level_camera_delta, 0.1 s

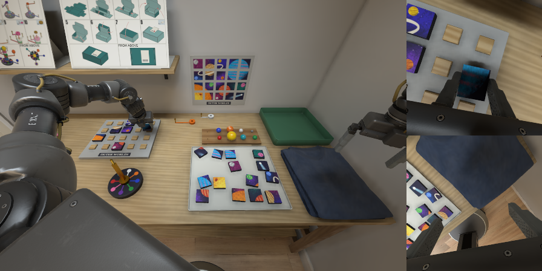R 462 337 279, 0 100 0, 88 0 -48, 110. L -320 549 667, -5 91 40, 100 1 10, 44. Base. Head 29 43. Camera 608, 0 68 73, 100 0 0

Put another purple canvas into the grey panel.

R500500500 L503504509500510499497 B500500500
